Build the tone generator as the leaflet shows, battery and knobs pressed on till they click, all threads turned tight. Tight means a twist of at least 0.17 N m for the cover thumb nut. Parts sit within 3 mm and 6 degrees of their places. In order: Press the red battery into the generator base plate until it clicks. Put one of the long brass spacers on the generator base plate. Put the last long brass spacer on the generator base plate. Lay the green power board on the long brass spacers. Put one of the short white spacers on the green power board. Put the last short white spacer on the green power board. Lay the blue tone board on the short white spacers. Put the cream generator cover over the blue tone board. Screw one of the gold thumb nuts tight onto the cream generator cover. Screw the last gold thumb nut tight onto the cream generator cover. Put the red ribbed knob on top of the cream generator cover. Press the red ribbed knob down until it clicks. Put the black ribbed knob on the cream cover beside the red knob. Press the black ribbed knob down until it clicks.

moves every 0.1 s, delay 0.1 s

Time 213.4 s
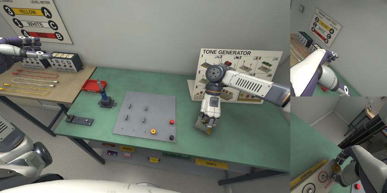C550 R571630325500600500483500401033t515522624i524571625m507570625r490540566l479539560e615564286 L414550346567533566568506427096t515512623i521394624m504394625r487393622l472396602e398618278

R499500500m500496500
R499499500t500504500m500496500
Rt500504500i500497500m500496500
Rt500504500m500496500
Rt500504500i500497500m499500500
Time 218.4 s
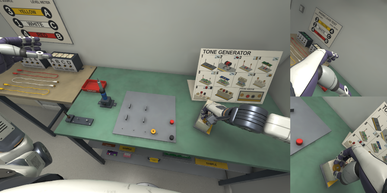C550 R571630324500600500493500600015t512532623i525560625m505563624r490543556l478542550e636563248 L414550346567533566568506427096t515512623i521394624m504394625r487393622l472396602e398618279

R503501502500502500500
Rt514530486
hold
R503501502500505500500
R503501502500510500500
R503501502500514500500
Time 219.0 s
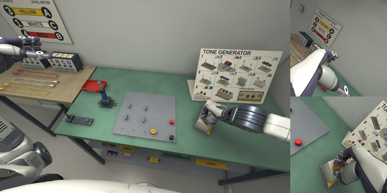C550 R571630324500600500497500600015t513532623i525560625m505563624r490543556l478542550e636563248 L414550346567533566568506427096t515512623i521394624m504394625r487393622l472396602e398618279

R503501502500516499500t515531486
R503501502500513499500
R503501502500508499500
hold
hold
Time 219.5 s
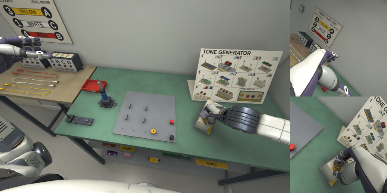C550 R571630324500600500514500599015t512532623i525560624m505563624r490543556l478542550e634566252 L414550346567533566568506427096t515512623i521394624m504394625r487393622l472396602e398618279

Rt512524491i497489496m500490496
R503500502t505508498i499496499m500496499
Rt500499500i500501500m500501500
Rt500497500i500503500m500503500
R503499501t501496500i500505500m500505500
R501498500t502492500i500509500m500507500r500498504l501498504
